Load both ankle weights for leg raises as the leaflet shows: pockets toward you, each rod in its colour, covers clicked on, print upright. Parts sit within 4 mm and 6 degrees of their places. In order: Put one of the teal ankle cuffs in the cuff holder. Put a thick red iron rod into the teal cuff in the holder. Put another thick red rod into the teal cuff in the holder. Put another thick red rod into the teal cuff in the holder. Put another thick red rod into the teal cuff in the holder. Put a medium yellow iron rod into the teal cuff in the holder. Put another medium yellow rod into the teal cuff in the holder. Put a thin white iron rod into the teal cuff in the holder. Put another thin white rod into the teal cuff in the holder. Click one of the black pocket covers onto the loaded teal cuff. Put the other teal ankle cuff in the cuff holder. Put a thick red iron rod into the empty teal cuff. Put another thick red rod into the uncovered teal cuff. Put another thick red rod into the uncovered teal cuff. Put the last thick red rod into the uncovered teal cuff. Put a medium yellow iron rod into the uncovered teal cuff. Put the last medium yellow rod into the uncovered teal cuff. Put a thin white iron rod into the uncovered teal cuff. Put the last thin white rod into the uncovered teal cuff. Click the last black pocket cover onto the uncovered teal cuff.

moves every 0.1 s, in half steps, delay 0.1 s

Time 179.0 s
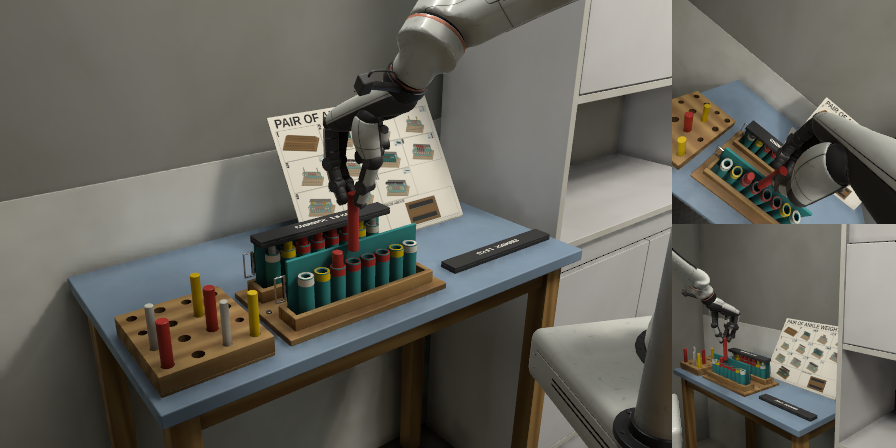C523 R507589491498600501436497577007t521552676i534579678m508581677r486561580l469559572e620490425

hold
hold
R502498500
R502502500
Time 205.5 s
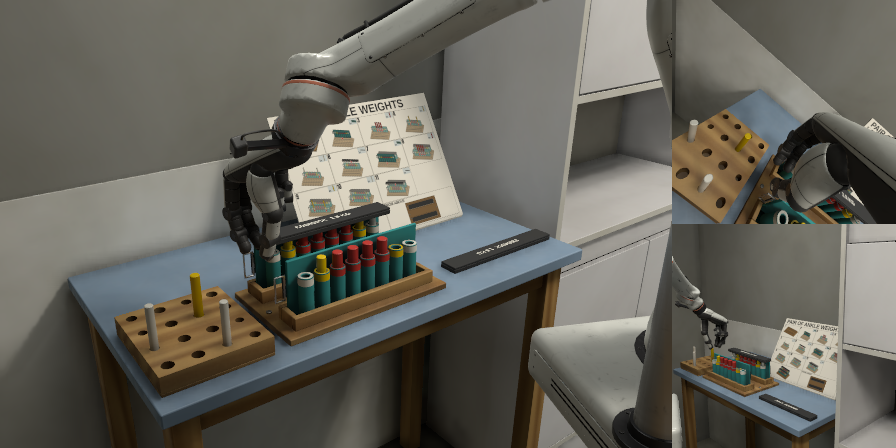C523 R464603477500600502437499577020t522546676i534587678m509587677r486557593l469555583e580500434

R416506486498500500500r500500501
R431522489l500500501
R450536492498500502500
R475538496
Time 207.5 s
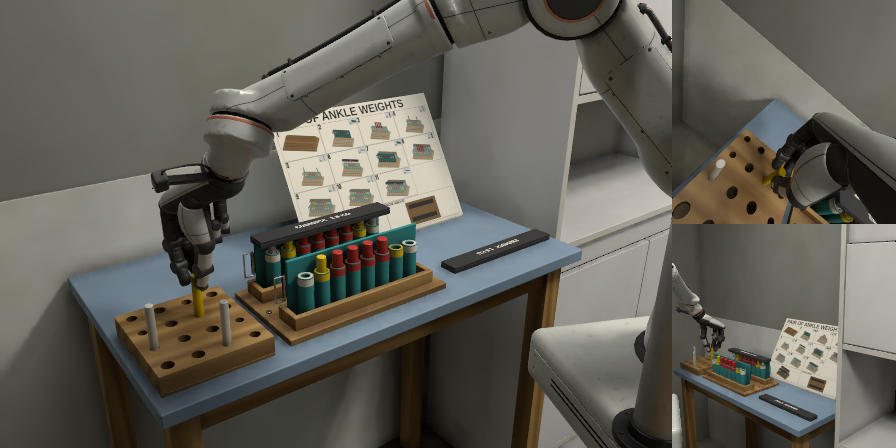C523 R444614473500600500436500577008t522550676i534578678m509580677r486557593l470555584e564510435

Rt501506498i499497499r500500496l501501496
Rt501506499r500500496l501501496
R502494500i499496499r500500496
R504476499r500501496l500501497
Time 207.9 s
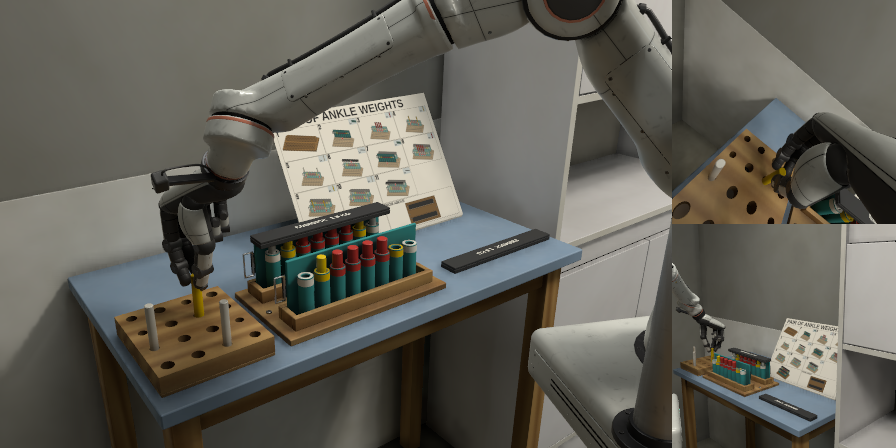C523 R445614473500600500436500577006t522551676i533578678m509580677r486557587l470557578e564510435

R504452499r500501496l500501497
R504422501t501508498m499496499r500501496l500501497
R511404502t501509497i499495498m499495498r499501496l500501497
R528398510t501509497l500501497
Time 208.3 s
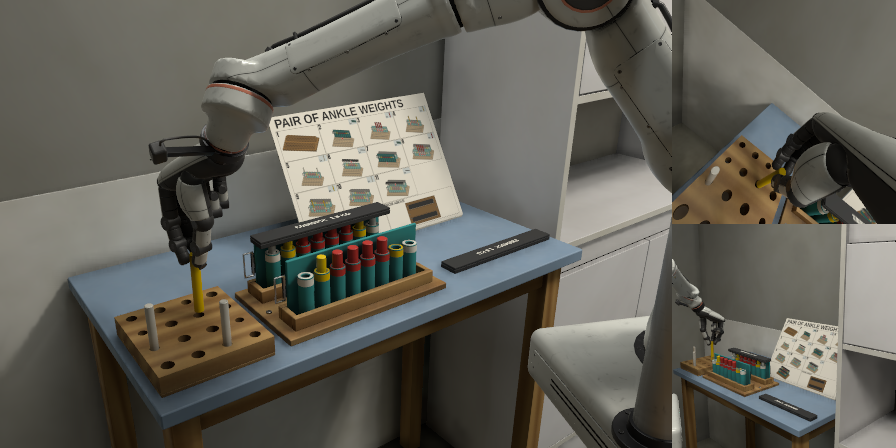C523 R445599474499600500436499577005t522552676i533578678m508579678r486558582l470558574e569506435

R545406517t501510497i499494498m500495498r499502498l500501498
R569426525l500501499
R584450531
R595472535r500502499
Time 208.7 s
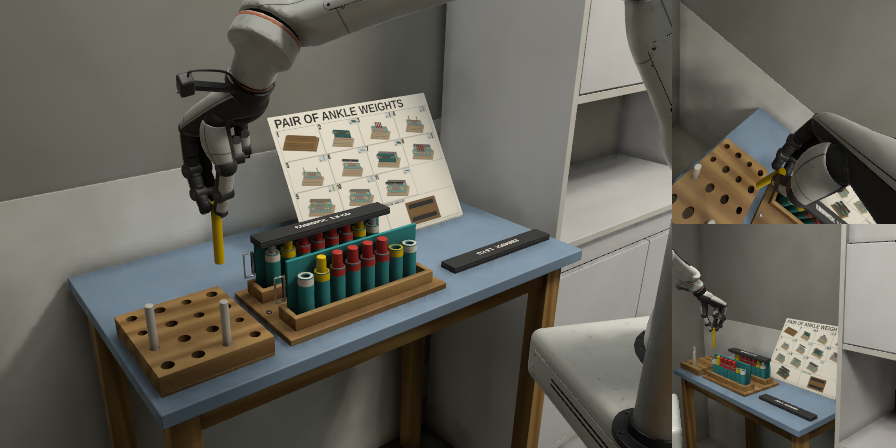C523 R459583479499600500436499577005t522552676i534577678m509579678r486559580l469559573e584498434

R602488538502500500500
R604498539
R601498536
R601500536
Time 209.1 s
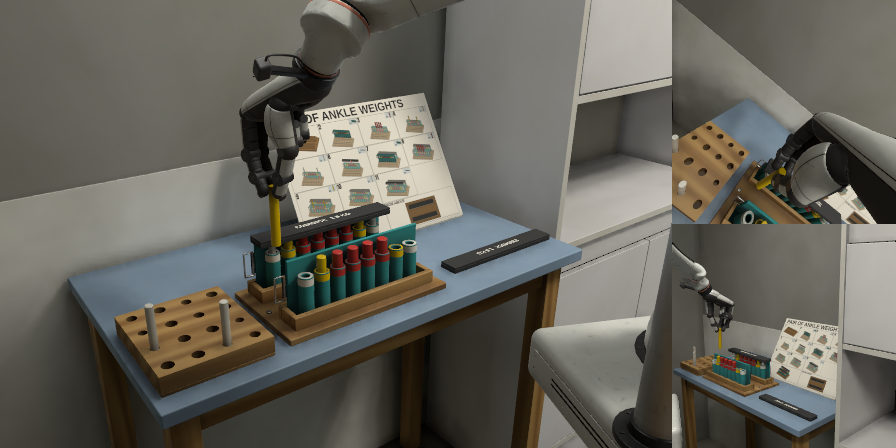C523 R478582486498600501436498577005t522552676i534577678m509579678r486561580l469559572e598493433

R604500537
R602498538502502498500
R599498536
R601500536
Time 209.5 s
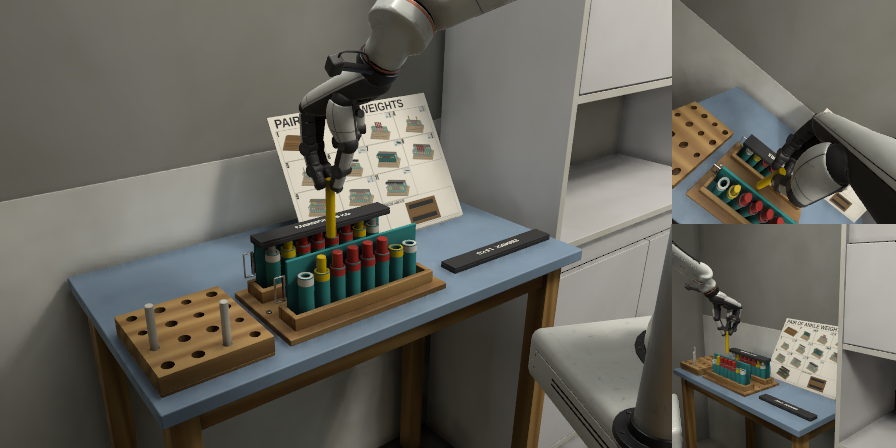C523 R500582495498600502436498577005t522552676i534577678m509579678r486561580l469559572e614490428

R601504536
R593510535
R582520531502500500500
R556528521
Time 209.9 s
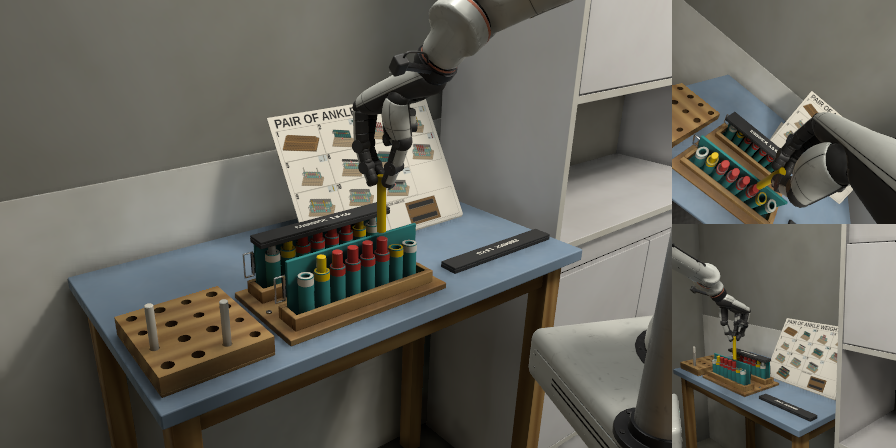C523 R523585503498600502436497577005t522552676i534577678m509579678r486561580l469559572e627490420

R528532510
R509520503
R502508500
hold
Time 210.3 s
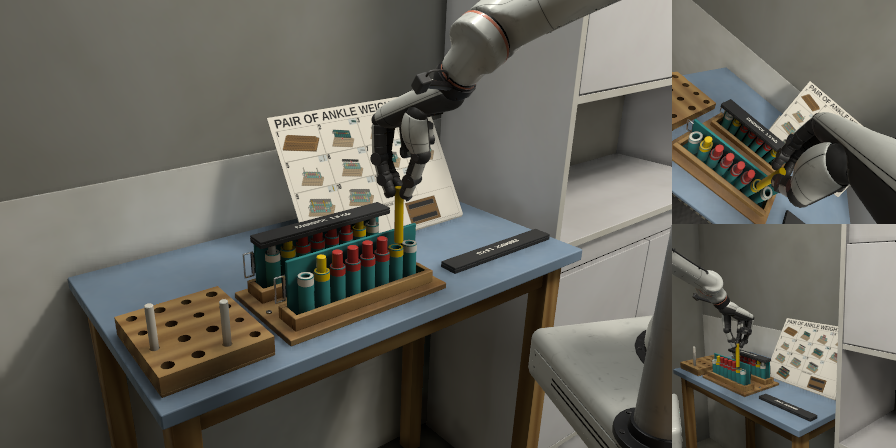C523 R526590505498600502436497577005t522552676i534577678m509579678r486561580l469559572e627490419

hold
R498500502
R495506505
R497510505
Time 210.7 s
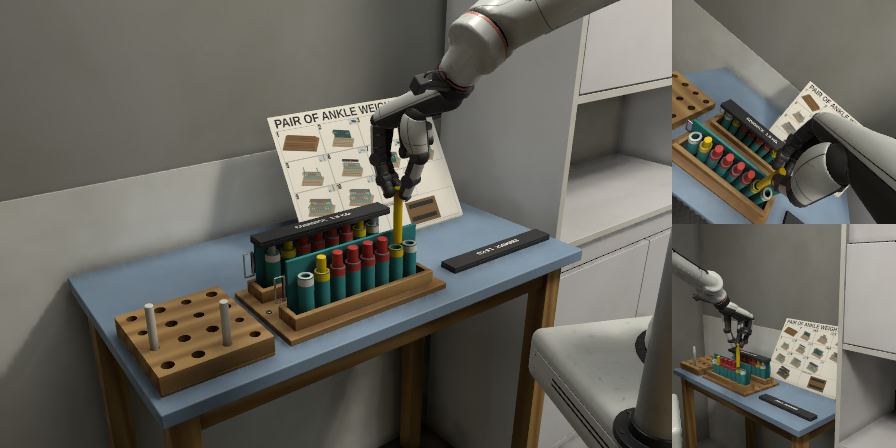C523 R525590505498600503436497577005t522552676i534577678m509579678r486561580l469559572e627490420

R500512502
R502516500500500500500
R502522500
R504536497
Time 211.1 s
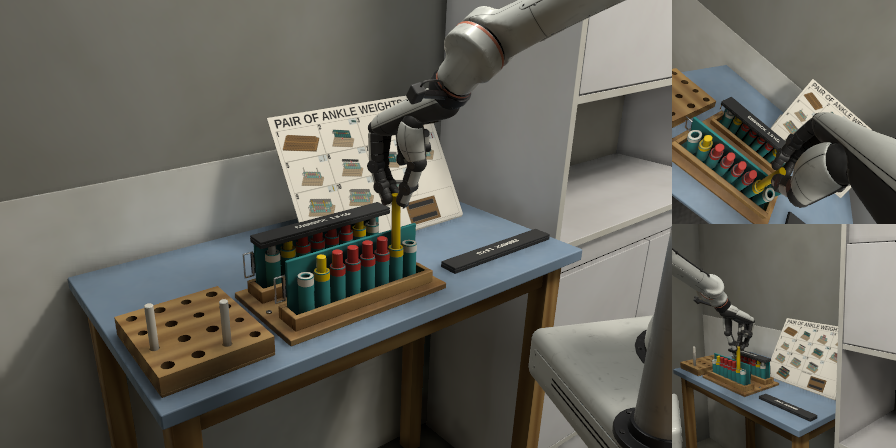C523 R525594505499600502436497577005t522552676i534577678m509579678r486561580l469559572e625490421

R504548497502500502500
R504548497
R504538499500500502500
R504520499
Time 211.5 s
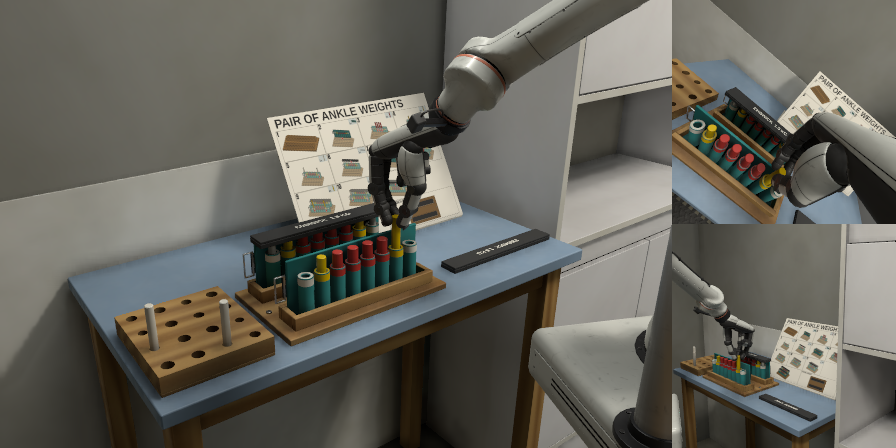C523 R525605505498600503436497577005t522552676i534577678m509579678r486561580l469559572e621490425

hold
R502496500
hold
Rt500507498i499496499
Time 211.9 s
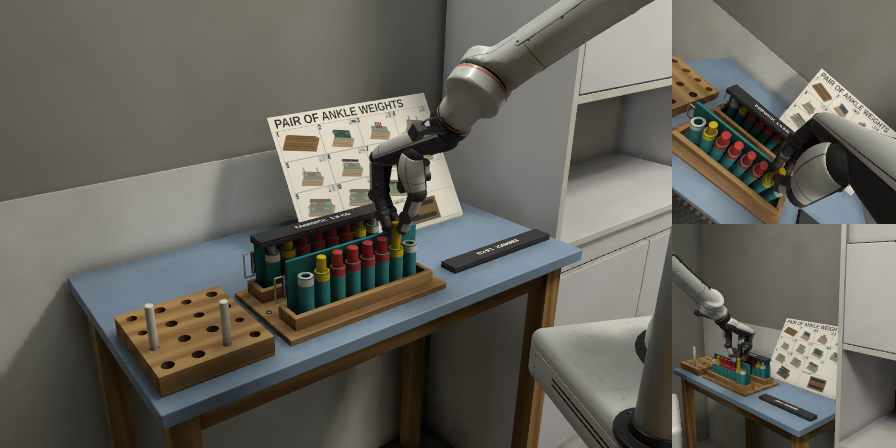C523 R525606505498600503436496577005t522552676i534577678m509579678r486561580l469559572e620490425

Rt500502499i500499499m500498499
R502496500t500499500i500501500m500501500
Rt500499500m500502500
R500494498t500499500i500502500m500502500
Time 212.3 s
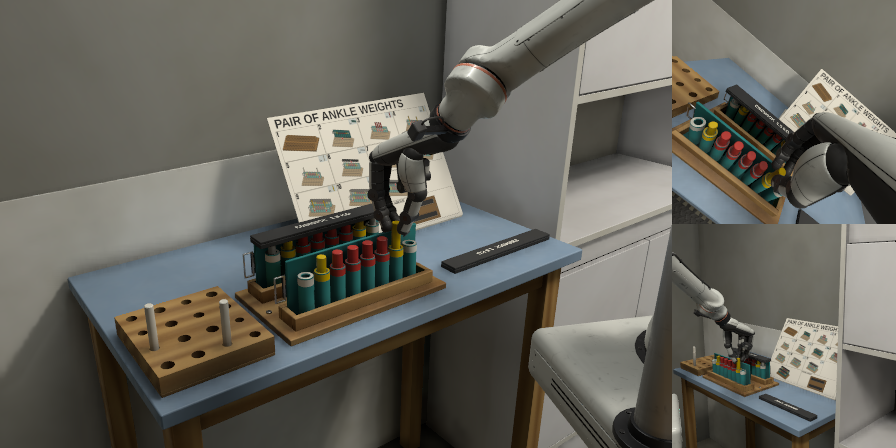C523 R525606505498600503436496577008t522550676i534579678m509580678r486561580l469559572e621490425

R490490491t500498500i500503500m500502500
R476486480t500497500i500507500m500505500r500500504l501497504
R455488463r500498505l500498504
R437492450r500497510l501497508
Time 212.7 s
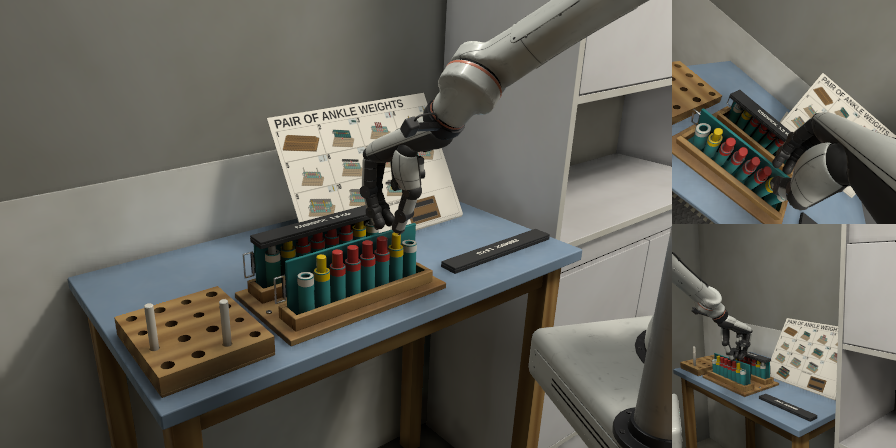C523 R521604502498600503436496577014t521548676i534583678m509584678r486560582l469558575e621490425

R427496441r500499506l501499505
R425500438498500498500r500500505
R425500438r500500503l501500502
R425500439r500500503l500500502
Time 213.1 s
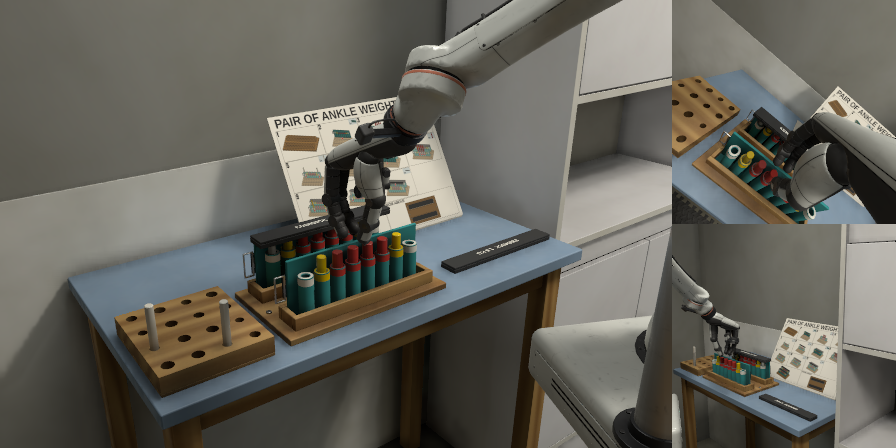C523 R503603487499600503437497577017t522548676i534585678m509586678r486558590l470556581e612490429

R425498441r500500503l500500503
R425498439496498501500r500499502
R425498438l501500502
R425500439r500499501
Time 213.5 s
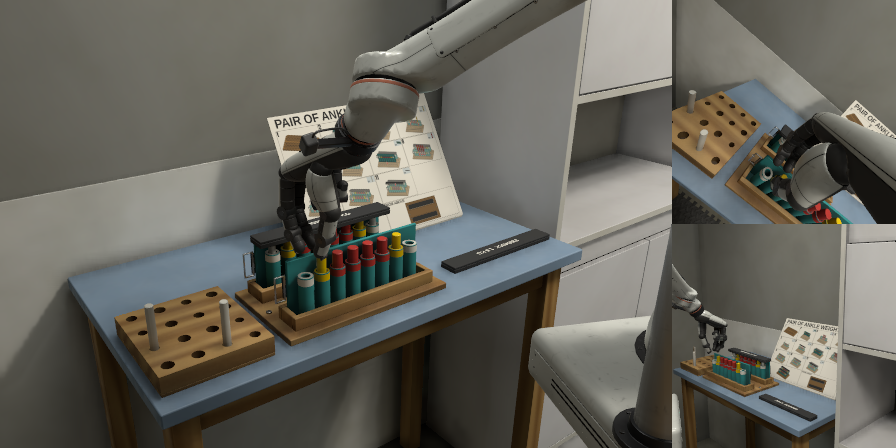C523 R486603474500600502436499577017t522548676i534585678m509586678r486557593l469556584e601492430

R425500441
R425500439498500500500
R427500441
R432506444
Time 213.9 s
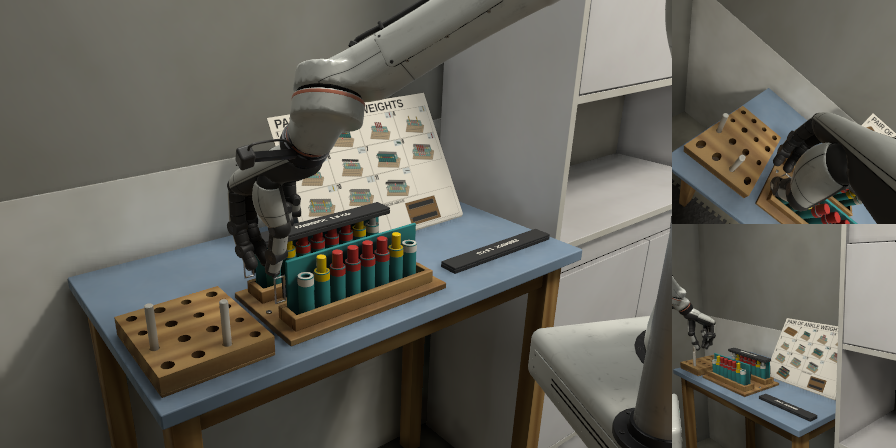C523 R471603462501600501437500577017t522548676i534585678m509586678r486557594l470556585e591495429

R443520453
R458536464
R479540483498500502500
R493534495
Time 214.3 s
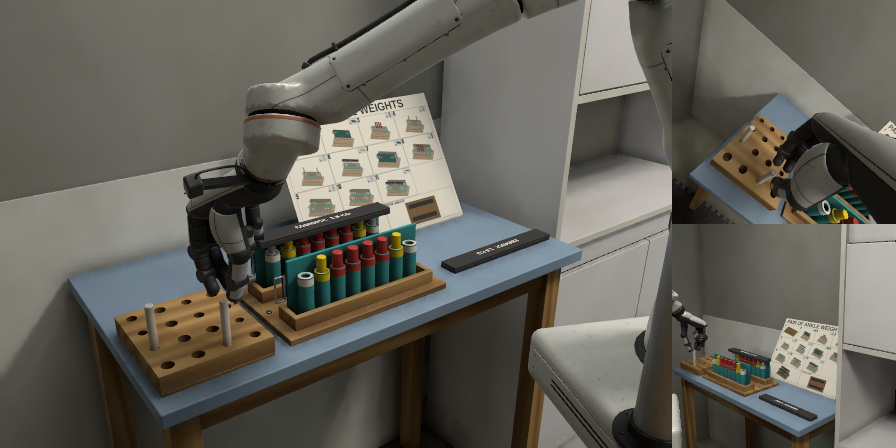C523 R459610452501600501437500577017t522548676i534585678m509586678r486557594l470556585e577501427

R502518502
R504506501
R504498501498500500500
hold
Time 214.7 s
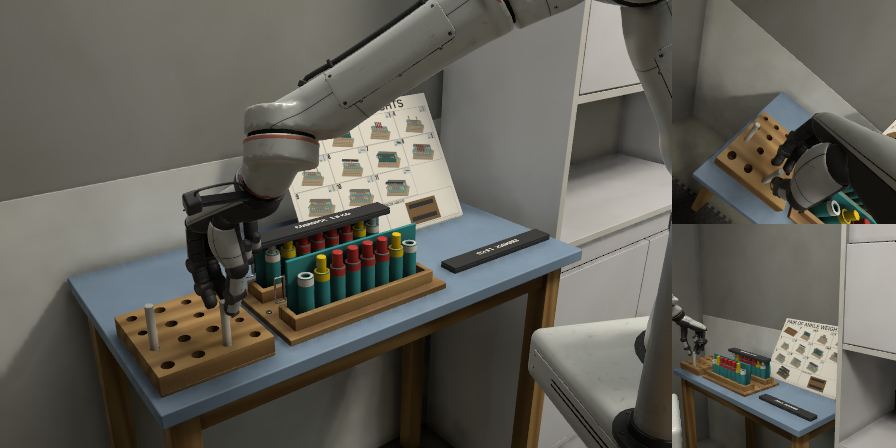C523 R459613452500600500436500577017t522548676i534585678m509586678r486557594l470556585e576501427

hold
R500500500t500501500i500498500m500498500
R500502500t500503500i500495500m500496500
R502504500m500496500
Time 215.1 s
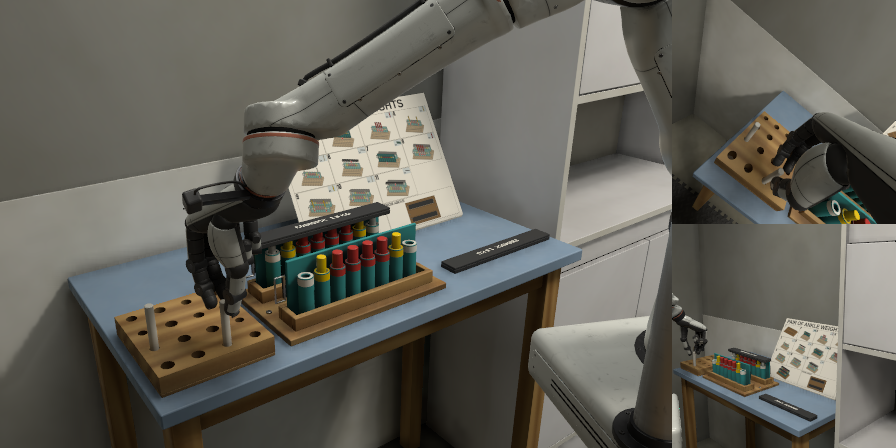C523 R459613452500600500436500577014t522548676i534583678m509584678r486557594l470556585e576501427

R502504500t500503500i500495500m500495500
Rt500503500i500495500m500496500
Ri500495500m500495500
Rt499503501i500495500m500495500
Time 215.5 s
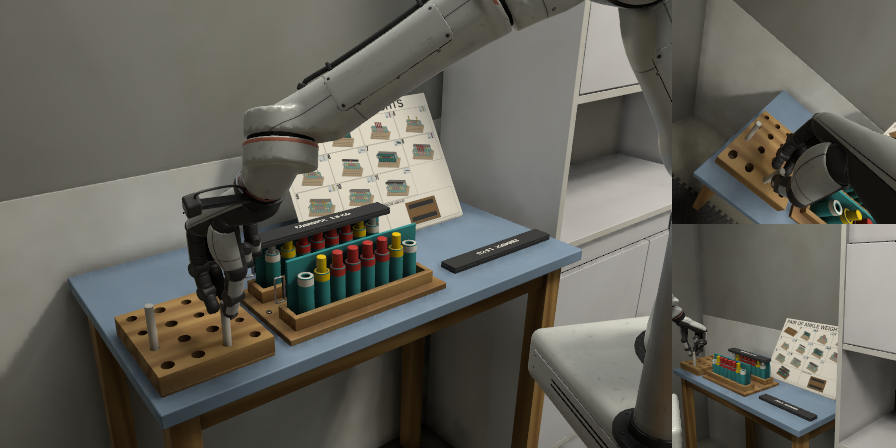C523 R459614452500600500436500577005t522552676i534577678m509579678r486557594l470556585e576501427

Rt500499500i500498500m501500500
Rt500504499i499499499m500500499r500500499l500500499
Rt501508497i499498498m500498498r500500496l500500496
Rt501509497i499497498m499496498l501500496
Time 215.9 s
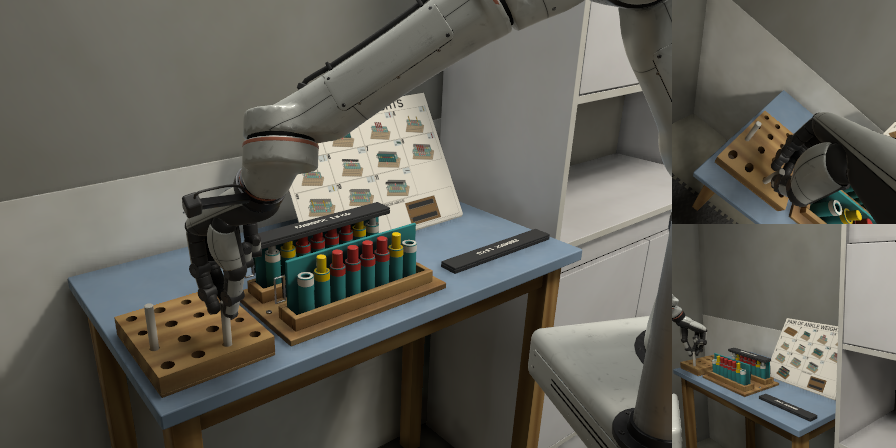C523 R459614452500600500436500577003t522553676i534576678m509578678r486557592l470556583e576501427

Rt501506498i499497499m500497499r500500496l501501496
Ri499496499m500496498r500500496l501501496
R502494500m500496499r500500496
R502478500r500501496l500501497
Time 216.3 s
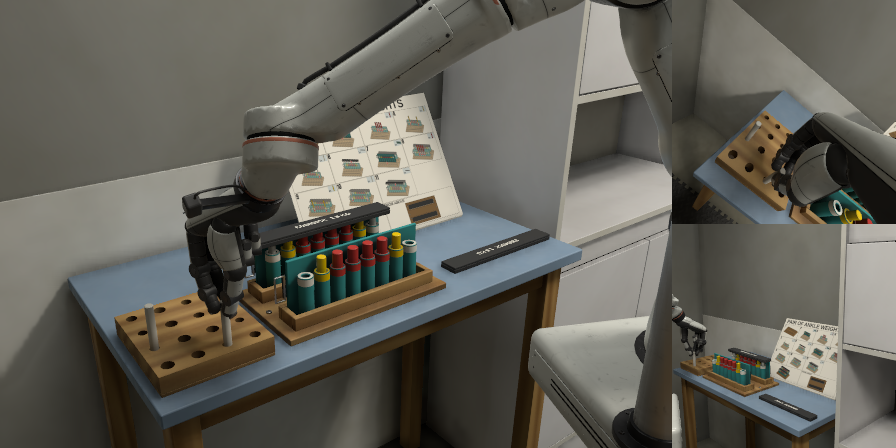C523 R459614452500600500436500577002t522553676i534575678m509577677r486557587l470557578e576501427

R502458500t500506498m500497499r500501496l500501497
R505434503
R509416507r499501496l500501497
R521412519500500500500t500508498l500501497
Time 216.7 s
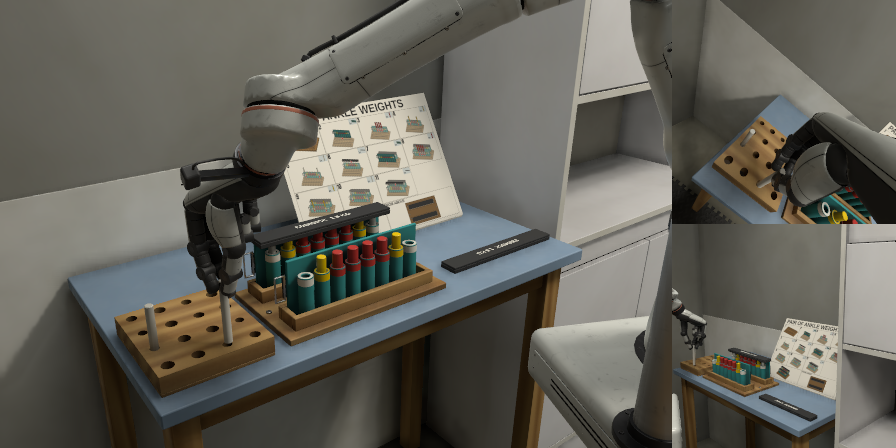C523 R460601453500600500436500577002t522553676i534575678m509577678r486558583l470558575e581498427

R536418531502500502500t500509498i499496499m499496498r499501497
R552440546m499495498r500502498l500501499
R564462556t500509497
R571482563500500500500t500510497i499495498m500494497r500502499
